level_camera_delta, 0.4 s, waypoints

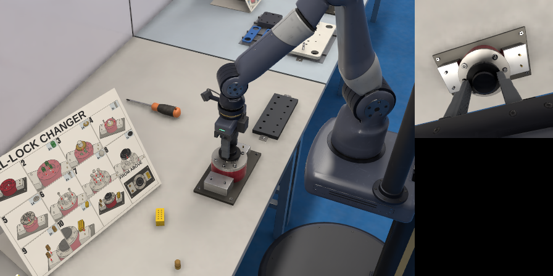R 64 967 1057, 0 100 0, 41 0 91, 46. Base. Camera 1069, 0 66 75, 100 0 0

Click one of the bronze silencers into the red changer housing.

R508472547500500500484 B500500500
